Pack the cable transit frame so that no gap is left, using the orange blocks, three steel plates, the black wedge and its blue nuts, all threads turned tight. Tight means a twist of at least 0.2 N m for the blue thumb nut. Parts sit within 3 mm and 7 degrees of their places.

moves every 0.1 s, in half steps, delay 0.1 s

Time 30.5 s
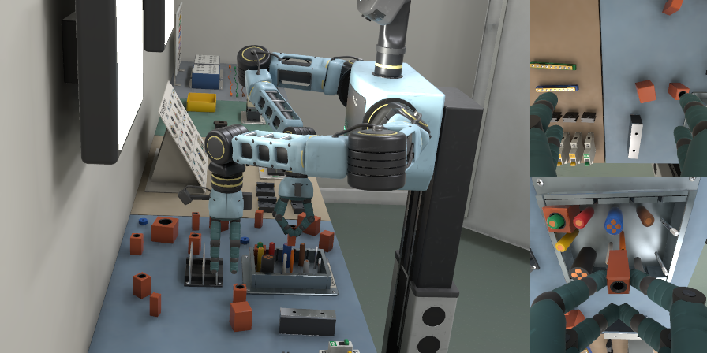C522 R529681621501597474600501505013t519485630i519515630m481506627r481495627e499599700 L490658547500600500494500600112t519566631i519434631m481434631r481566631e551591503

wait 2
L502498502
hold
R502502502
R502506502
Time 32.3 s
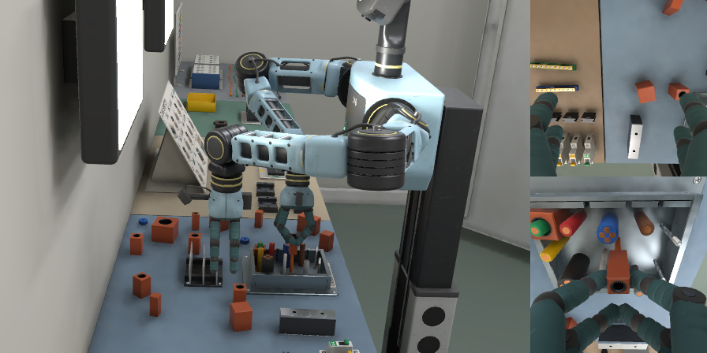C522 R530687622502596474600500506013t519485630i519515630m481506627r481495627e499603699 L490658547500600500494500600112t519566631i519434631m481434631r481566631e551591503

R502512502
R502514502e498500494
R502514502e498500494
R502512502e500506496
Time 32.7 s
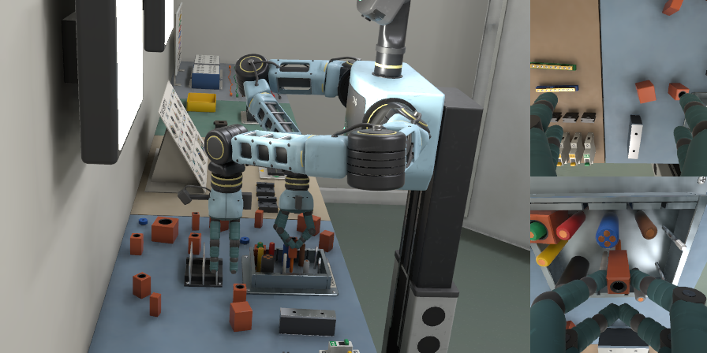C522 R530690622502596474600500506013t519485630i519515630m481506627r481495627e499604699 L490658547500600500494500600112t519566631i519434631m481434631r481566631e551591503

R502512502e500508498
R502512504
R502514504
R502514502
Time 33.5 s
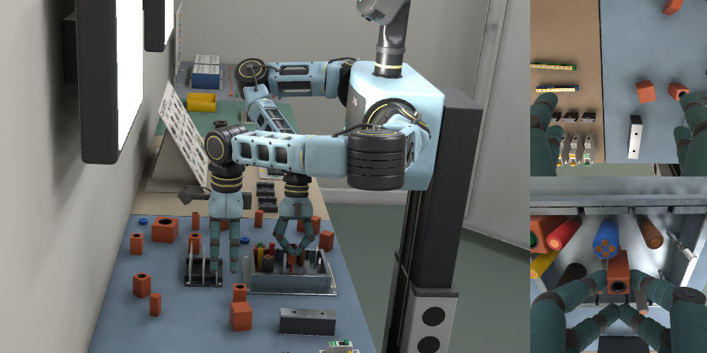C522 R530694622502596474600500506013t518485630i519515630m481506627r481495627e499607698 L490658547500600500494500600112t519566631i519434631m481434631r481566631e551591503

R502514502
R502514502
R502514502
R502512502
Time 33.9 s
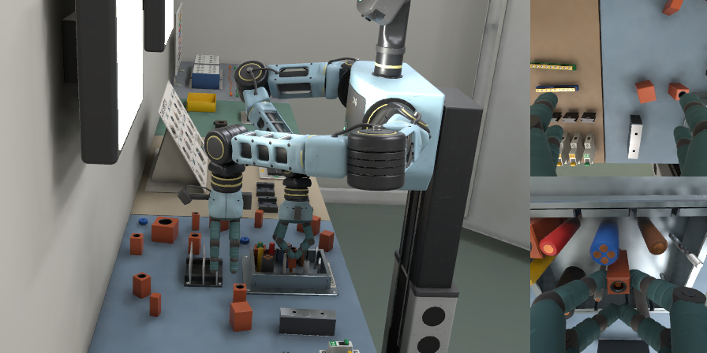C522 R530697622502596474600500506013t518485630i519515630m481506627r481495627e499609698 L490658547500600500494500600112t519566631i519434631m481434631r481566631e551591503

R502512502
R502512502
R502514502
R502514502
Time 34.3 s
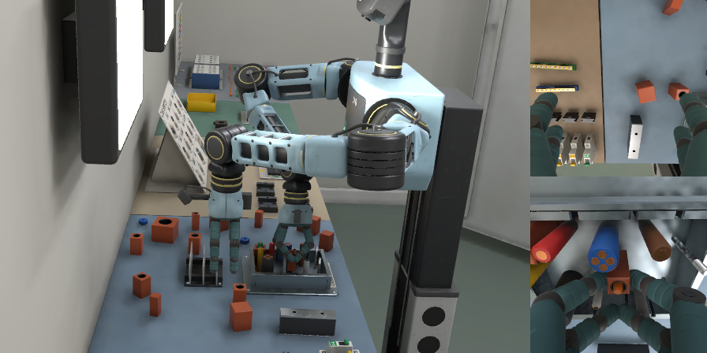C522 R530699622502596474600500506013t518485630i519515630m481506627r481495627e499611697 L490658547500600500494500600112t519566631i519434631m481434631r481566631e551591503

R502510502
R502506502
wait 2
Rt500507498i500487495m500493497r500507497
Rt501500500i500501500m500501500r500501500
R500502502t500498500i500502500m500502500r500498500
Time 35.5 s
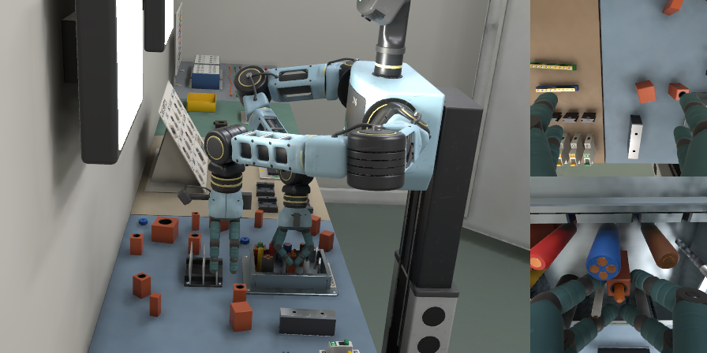C522 R530701622502596474600500506020t519483630i519518631m481509628r481491628e499612697 L490658547500600500494500600112t519566631i519434631m481434631r481566631e551591503

Rt500499500i500502500m500502500r500497500
Rr500496500
Rm500502500r500497500
Rr500499500
Rt500499500m500506501r500496501
Rt500498500i500501500m500508502r500493502
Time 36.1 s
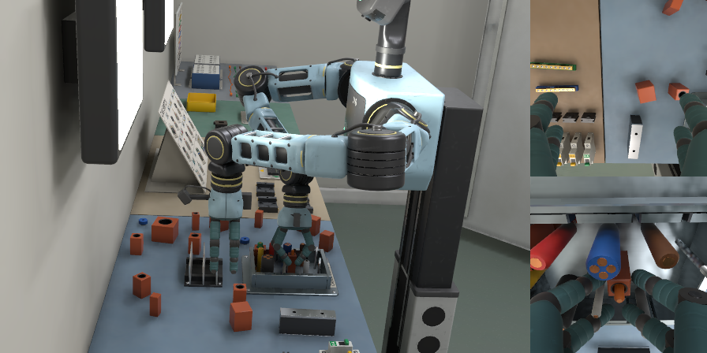C522 R530701622502596474600500506023t519481630i519520631m481511628r481488628e499612697 L490658547500600500494500600112t519566631i519434631m481434631r481566631e551591503

R502486502m500508502r500492502
R502466502i500501500m500506502r500494502e496470504
R500444504t500499501m500504502r500496502
R496428508i500501500m500503501
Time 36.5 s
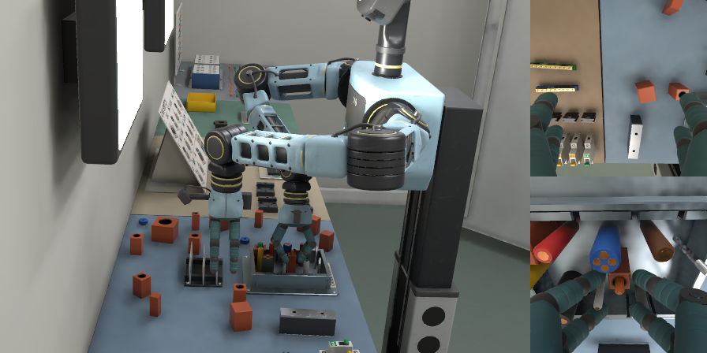C522 R530698622502596474600500506026t519479630i519521631m481519630r481481630e499611698 L490658547500600500494500600112t519566631i519434631m481434631r481566631e551591503

R480430525502486500500t500497501i500503501m500505501r500496501
R455446549502462498500t500497500i500503500m500504500
R429466574500438498500r500497500
R410484591500424500500
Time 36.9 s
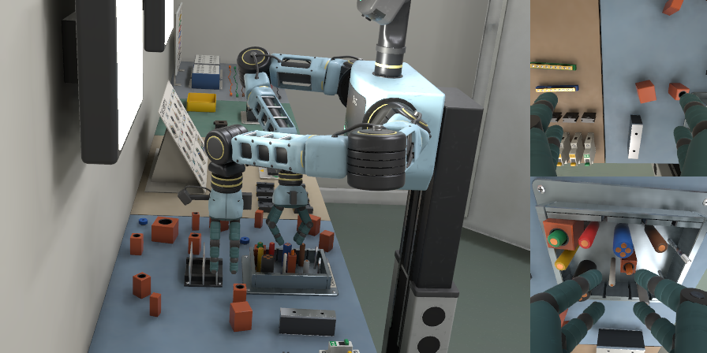C522 R525687627505597475598500518031t519476631i519523631m481523631r481477631e500600703 L490658547500600500494500600112t519566631i519434631m481434631r481566631e551590503

R400492600498418500500
R395498604500414500500
R395500604500414500500e536518566
R395500606500412500500e527524548
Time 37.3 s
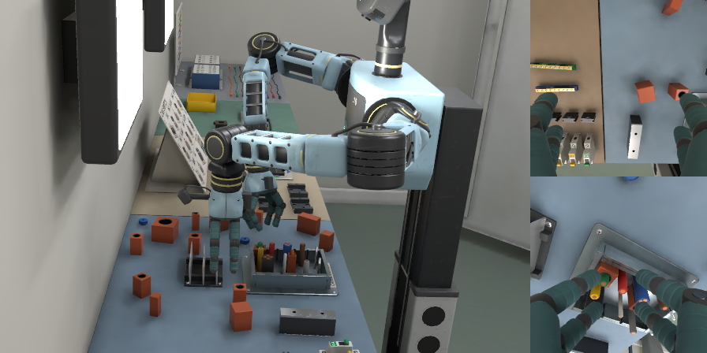C522 R508686643516597480579500561032t519476631i519524631m481524631r481476631e506593718 L490658547500600500494500600112t519566631i519434631m481434631r481566631e551591503

R397502606500414500500
R397502608500414500500
R397502606500414500500
R397502606502412502500
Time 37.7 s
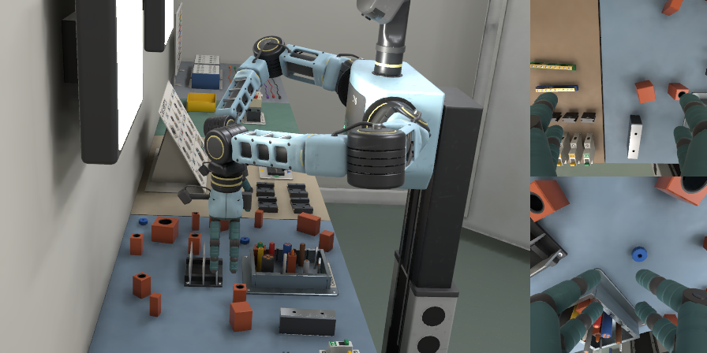C522 R490686661524596489541500591032t519476631i519524631m481524631r481476631e511596725 L490658547500600500494500600112t519566631i519434631m481434631r481566631e551590503

R397502604502412502500
R401506602502414502500
R419516585502428502500
R444530559502452502500
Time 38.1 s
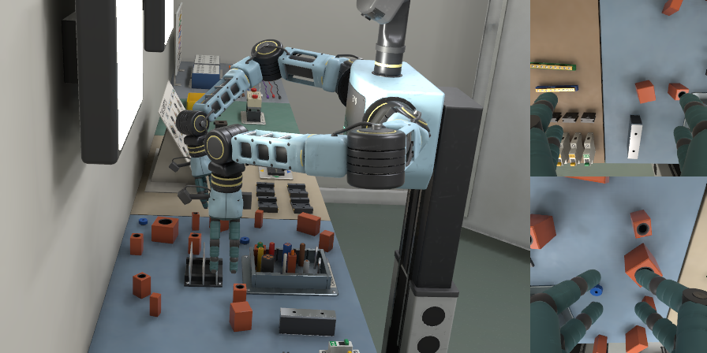C522 R473686678526596501492501600032t519476631i519524631m481524631r481476631e510598724 L490658547500600500494500600112t519566631i519434631m481434631r481566631e551590503

R472532532
R489524513
R498510504502496502500
hold
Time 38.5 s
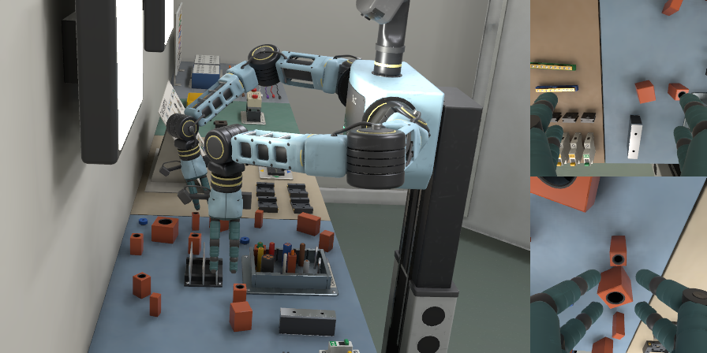C522 R467691684525597505477501597032t519476631i519524631m481524631r481476631e508601722 L490658547500600500494500600112t519566631i519434631m481434631r481566631e551590503

hold
hold
R504514498
R504530496
R504540496
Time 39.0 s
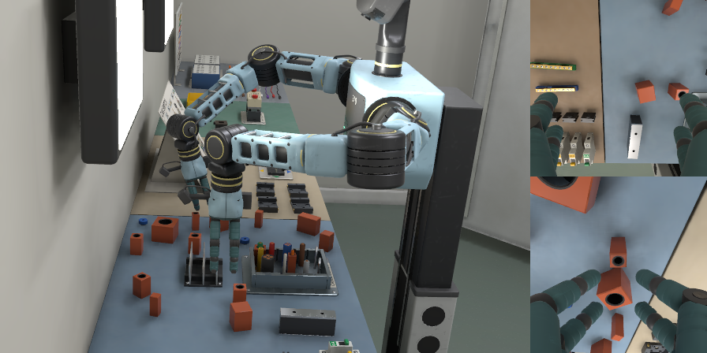C522 R467691684525597506476500597032t519476631i519524631m481524631r481476631e508602721 L490658547500600500494500600112t519566631i519434631m481434631r481566631e551590503

R502542496
R502538498
R504534500t500506500i500495500m500494500r500506500
R504524500t500512500i500489500m500488500r500512500
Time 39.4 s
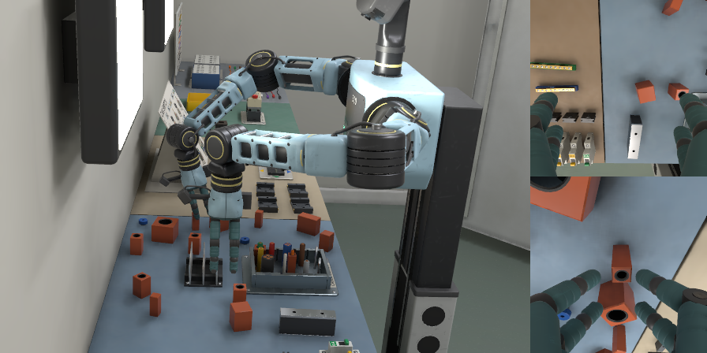C522 R467698683525597506476500597032t519476631i519524631m481524631r481476631e507605719 L490658547500600500494500600112t519566631i519434631m481434631r481566631e551590503

Rt500512500i500489500r500512500
Rt500502499i500498499m500498499r500503499
Rt500505497i500490496m500491496r500509496
Rt500511495i500481492m500484493r500516492
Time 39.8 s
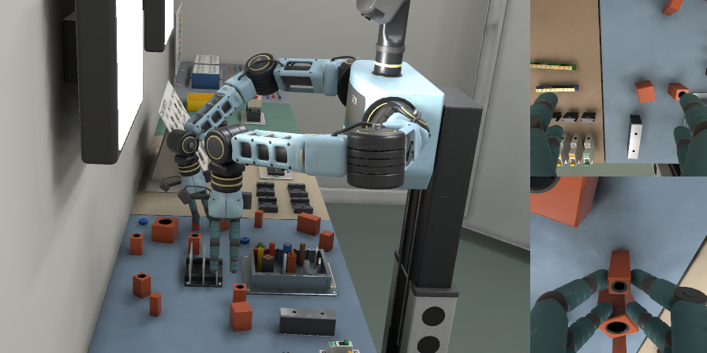C522 R468701683525597506476500597017t519484631i519518631m481515631r481486631e506607718 L490658547500600500494500600112t519566631i519434631m481434631r481566631e551590503

R502496500t500515494i500476489m500479490r500522489
R502476500i500478490m500484492r500516492e498482500
R502452500t500515494i500477490
R504426498
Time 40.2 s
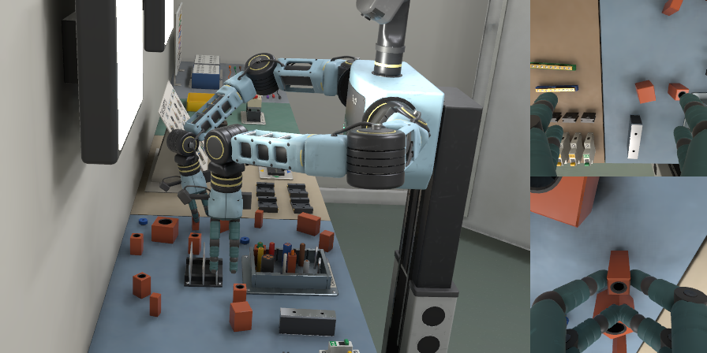C522 R468701683525597506476500597013t519486630i519515630m481505626r481496626e506606718 L490658547500600500494500600112t519566631i519434631m481434631r481566631e551590503

R513410491r500511494
R528408476500502498500i500477489m500488494
R547416457502504498500
R570440432502506498500
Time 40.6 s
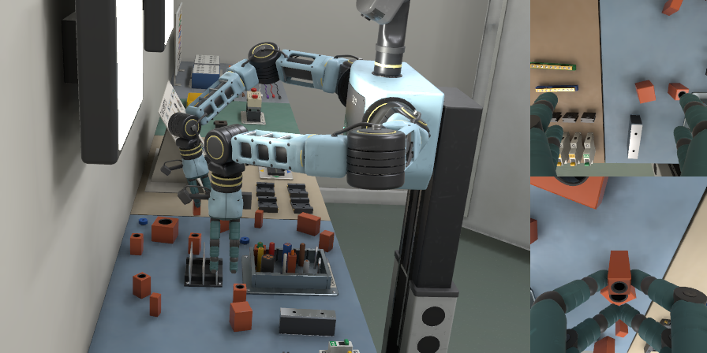C522 R469687681524597506477500597013t519486630i519516631m481506627r481495627e508599722 L490658547500600500494500600112t519566631i519434631m481434631r481566631e551590503

R590464411500508500500
R600484400500508500500
R607494394498510498500e482490469
R609498395500510498500e477492458
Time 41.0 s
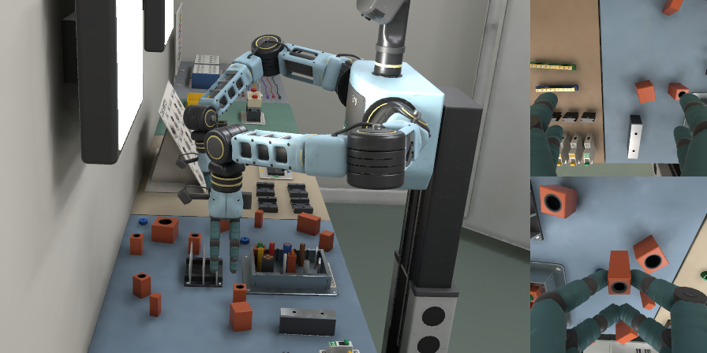C522 R482680668524597506480499598013t519486630i519516631m481506627r481495627e509594722 L490658547500600500494500600112t519566631i519434631m481434631r481566631e551590503

R609500393498510498500e471494444
R609502393498508498500
R609500393498508498500
R611500395498510498500
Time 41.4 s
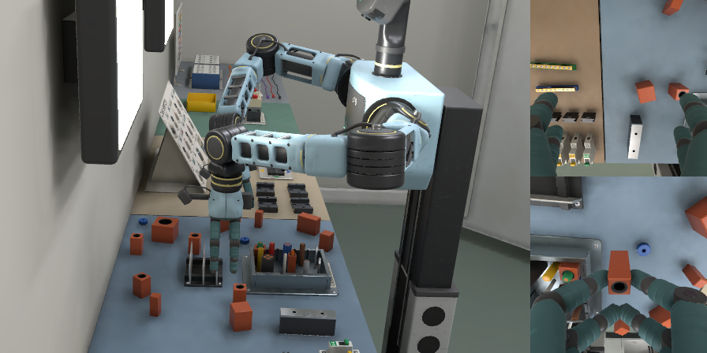C522 R500679650525597505485499599013t519486630i519516631m481506627r481495627e504593714 L490658547500600500494500600112t519566631i519434631m481434631r481566631e551590503

R611500395498510500500
R609500395498510500500
R605500398498508500500
R583506419498508498500
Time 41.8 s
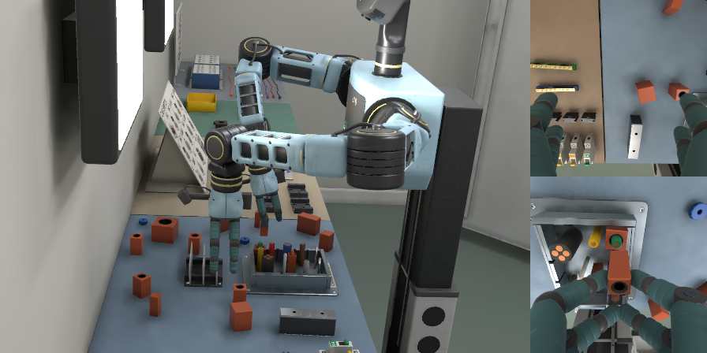C522 R517679632525597504490499600013t519486630i519516631m481506627r481495627e499593699 L490658547500600500494500600112t519566631i519434631m481434631r481566631e551590503

R560512444
R534512472
R517508489
hold
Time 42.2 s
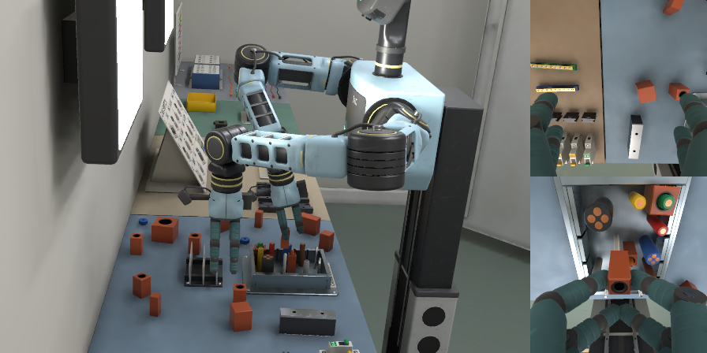C522 R528681621526597503494499600013t519486630i519516631m481506627r481495627e498596687 L490658547500600500494500600112t519566631i519434631m481434631r481566631e551590503

hold
hold
hold
R502500502
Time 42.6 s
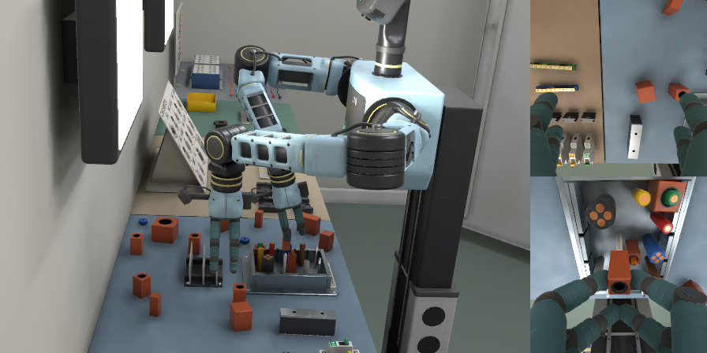C522 R529681621526597502494499600013t519486630i519516631m481506627r481495627e498596687 L490658547500600500494500600112t519566631i519434631m481434631r481566631e551590503

R500504504
R500508504498498500500
R500510504
R502510502
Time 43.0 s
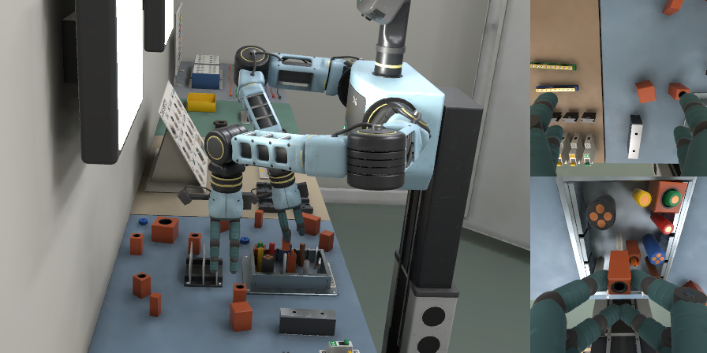C522 R529682621526596502494500600013t519486630i519516631m481506627r481495627e498597687 L490658547500600500494500600112t519566631i519434631m481434631r481566631e551590503

R502512502
R502512502
R502512502t500513495i500476488
R502512502e500502492
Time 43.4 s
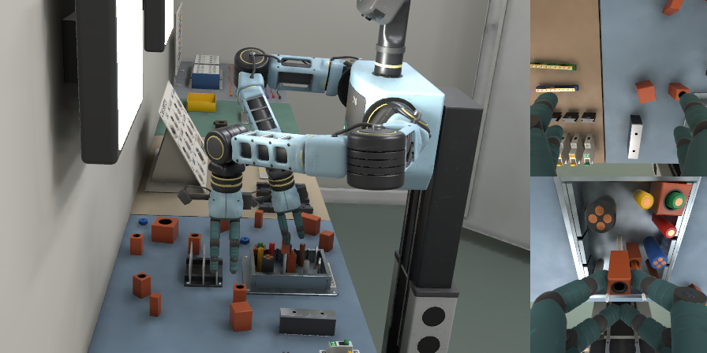C522 R529684621526596502493500600013t519486630i519516631m481506627r481495627e498598687 L490658547500600500494500600112t519566631i519434631m481434631r481566631e551590503

R502514502
R502514502
R502514502
R502514502
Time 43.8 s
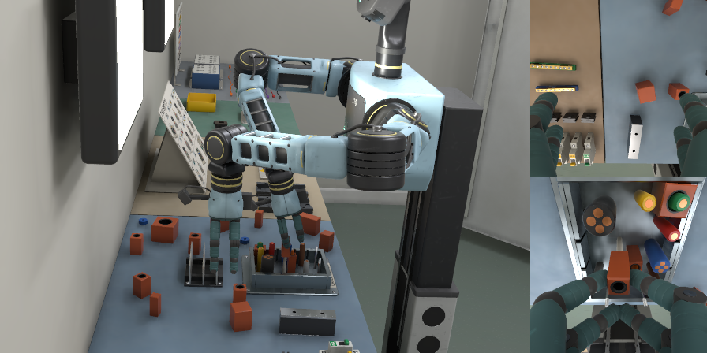C522 R529686621526596502493500600013t519486630i519515630m481506627r481495627e498599686 L490658547500600500494500600112t519566631i519434631m481434631r481566631e551591503

R502514502
R502514502
R502514502
R502514502
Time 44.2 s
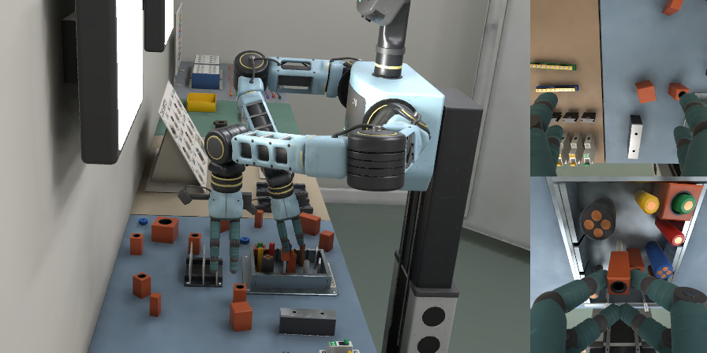C522 R529689621526596502493500600013t519486630i519515630m481506627r481495627e497600685 L490658547500600500494500600112t519566631i519434631m481434631r481566631e551591503

R502514502
R502514502
R502512502
R502512502
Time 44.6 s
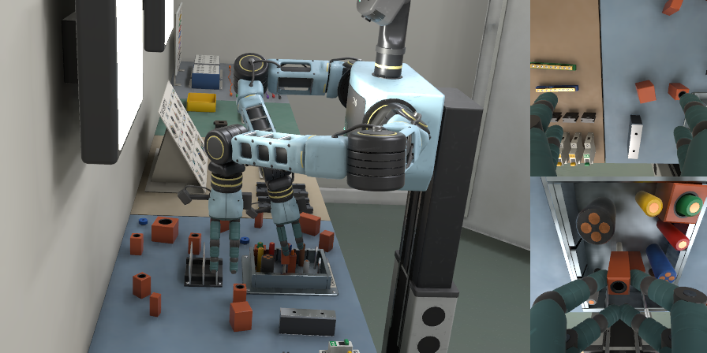C522 R529691621526596502493500600013t519486630i519515630m481506627r481495627e497601685 L490658547500600500494500600112t519566631i519434631m481434631r481566631e551591503

R502514502
R502514502
R502514502
R500514500
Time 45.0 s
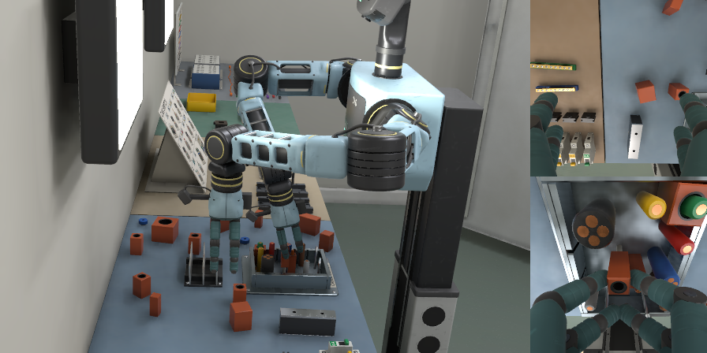C522 R529694621526596502493500600013t519486630i519515630m481506627r481495627e497603684 L490658547500600500494500600112t519566631i519434631m481434631r481566631e551591503

R500514500
R500514500
R502514502
R502514502
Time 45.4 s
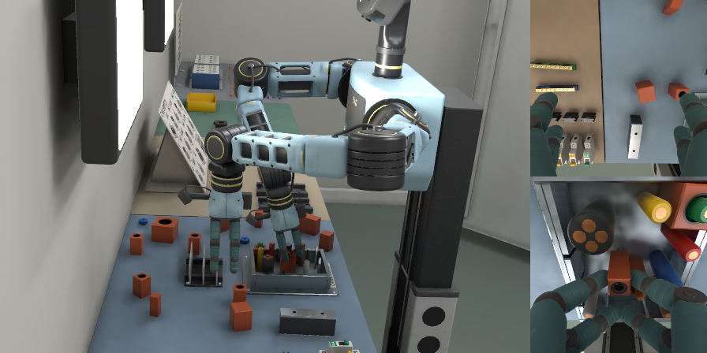C522 R529696621526596502493500600013t519486630i519515630m481506627r481495627e498604684 L490658547500600500494500600112t519566631i519434631m481434631r481566631e551591503

R502514500
R502514500
R502514502
R500510502
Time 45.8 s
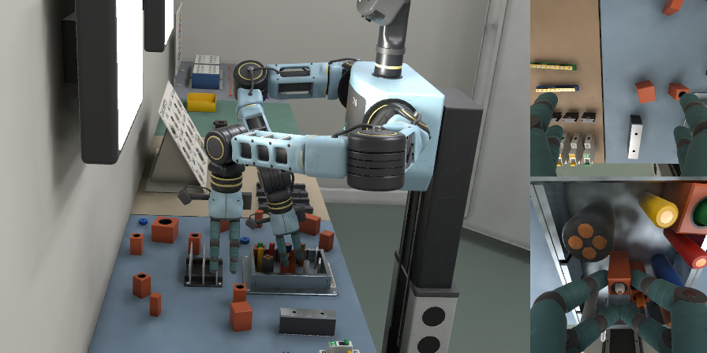C522 R529699621526596502493500600013t519486630i519515630m481506627r481495627e498606683 L490658547500600500494500600112t519566631i519434631m481434631r481566631e551591503

hold
hold
R500502502
hold
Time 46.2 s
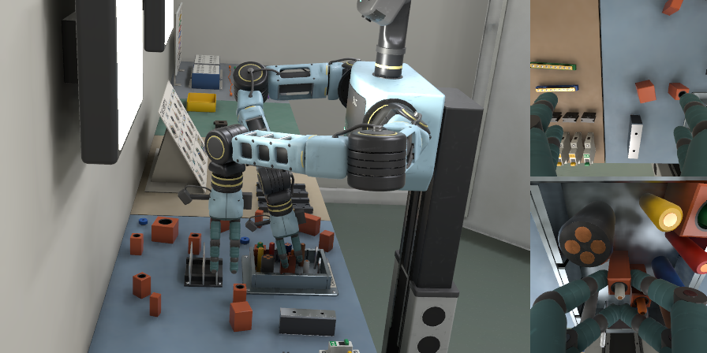C522 R529700621526596502493500600013t519486630i519515630m481506627r481495627e498607683 L490658547500600500494500600112t519566631i519434631m481434631r481566631e551591503

hold
hold
R500502500t500507498i500487495m500493497r500506497
Rt500499500i500499500m500501500r500501500
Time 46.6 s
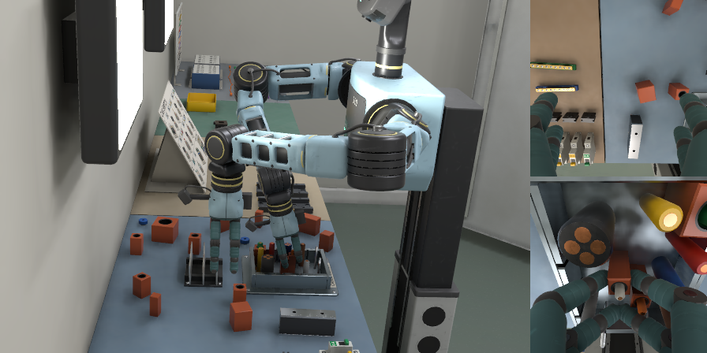C522 R529700621526596502493500600013t519486630i519515630m481506627r481495627e498607683 L490658547500600500494500600112t519566631i519434631m481434631r481566631e551591503

Rt500498500i500502500m500502500r500498500
R500500500t500496500i500504500m500504500r500496500
Rt500494500i500505499m500510501r500491501
Ri500505499m500514503r500489502
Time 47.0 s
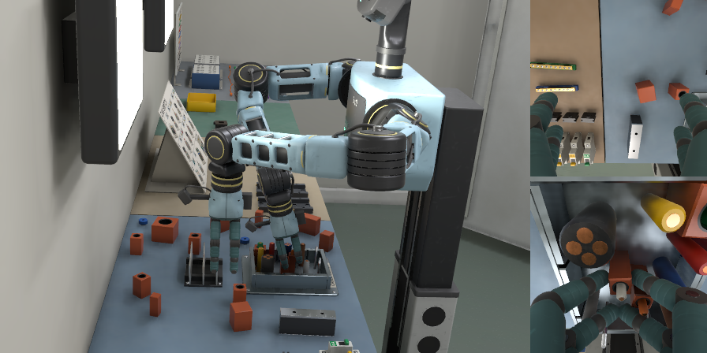C522 R529700620526596502493500600019t519484630i519519631m481507627r481492628e498607683 L490658547500600500494500600112t519566631i519434631m481434631r481566631e551591503

Ri500504500m500517505r500490503
R502496504i500500501m500518505r500492503
R502478504t500499501m500515504
R500456506t500493501i500505501m500522502r500490501
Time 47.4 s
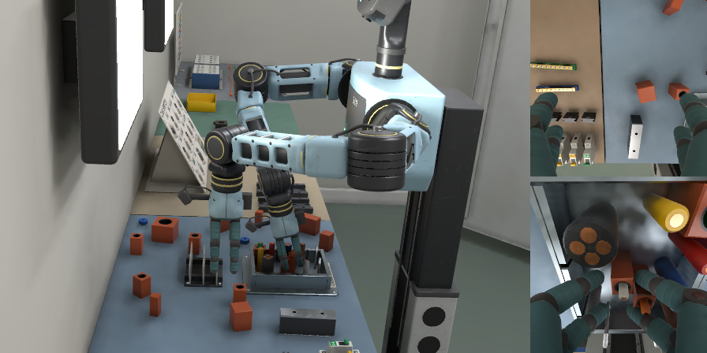C522 R529700620526596502493500600028t519479630i519523631m481520630r481481630e498606683 L490658547500600500494500600112t519566631i519434631m481434631r481566631e551591503

R494434508t500481500i500518500m500531498r500480500
R483424513500500502500t500478500i500521500m500521498r500477500
R452438529500502504500m500510499
R417458547500506508500t500492500m500499500
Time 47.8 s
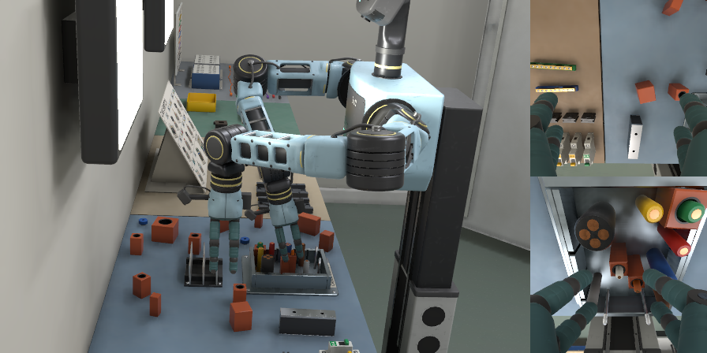C522 R527691621526597501493500600055t519464631i519535632m481545631r481466631e497601686 L490658547500600500494500600112t519566631i519434631m481434631r481566631e551591503

R388480565499508510500e509470575
R369492576499508512500
R363500580501510514500
R363502580501510514500i500501500
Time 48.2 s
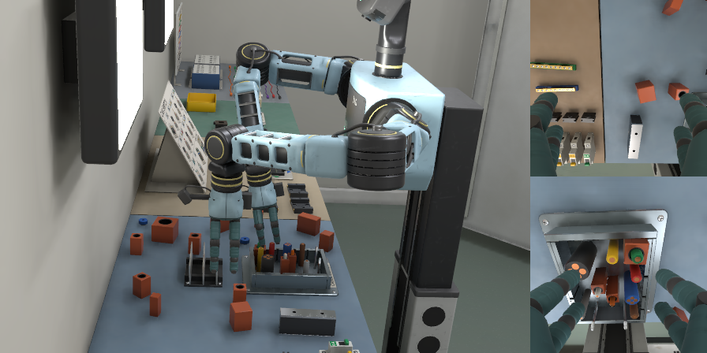C522 R511686630521598500497501600071t519456631i519543631m481545631r481456631e499596698 L490658547500600500494500600112t519566631i519434631m481434631r481566631e551590503

R363502578501510514500
R363502578501508514500
R361504579501510514500
R361504579503510514500
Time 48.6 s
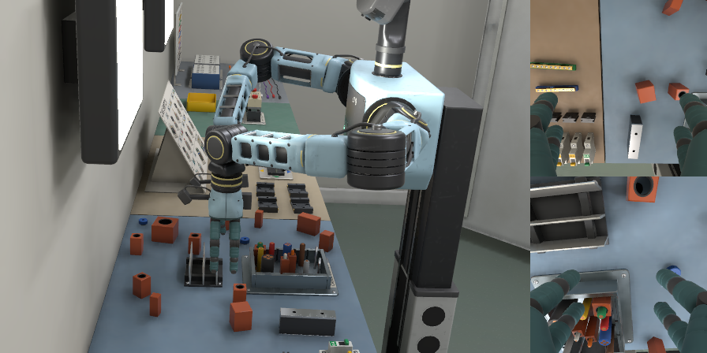C522 R487686643514599499503501600072t519456631i519544631m481545631r481456631e501595707 L490658547500600500494500600112t519566631i519434631m481434631r481566631e551590503

R361504579503510514500
R361504579503508514500e498512496
R363506578501508516500
R373510570501508516500
